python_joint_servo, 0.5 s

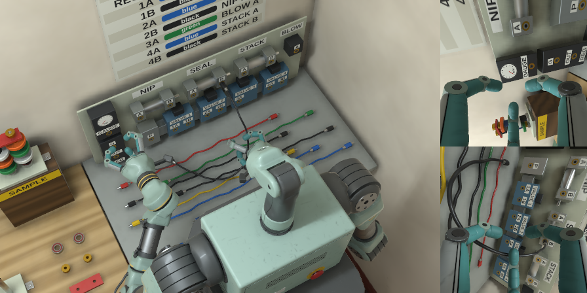R joints -11 17 -14 124 18 -51 43, 463 -166 141, 88 24 -42, 47 -23 85, 41, tips 0 -29 132, 25 15 133, -24 14 132. L joints 11 20 -34 126 -12 -75 89, 547 168 278, 98 8 -16, -12 -35 -93, 42, tips 0 29 133, 25 -15 133, -25 -15 133. Torso joints 510. Base. Camera -372 327 1761, 45 -23 -86, -47 -88 -1
right.servo_j([-0.198, 0.288, -0.246, 2.166, 0.314, -0.884, 0.744])
right.gripper.move(0.041)
right.move_thumb(0.000, -0.029, 0.132)
right.move_index(0.025, 0.015, 0.133)
right.move_middle(-0.024, 0.014, 0.132)
left.servo_j([0.190, 0.346, -0.585, 2.196, -0.203, -1.310, 1.549])
left.gripper.move(0.042)
left.move_thumb(0.000, 0.029, 0.133)
left.move_index(0.025, -0.015, 0.133)
left.move_middle(-0.025, -0.015, 0.133)
torso.move(0.510)
base.move(0.000, 0.000, 0.000)

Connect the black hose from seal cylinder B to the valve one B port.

right.move_index(0.025, 0.014, 0.133)
left.servo_j([0.191, 0.347, -0.584, 2.196, -0.203, -1.310, 1.549])
left.move_index(0.025, -0.014, 0.133)
left.move_middle(-0.025, -0.014, 0.133)
base.move(0.000, 0.001, 0.000)
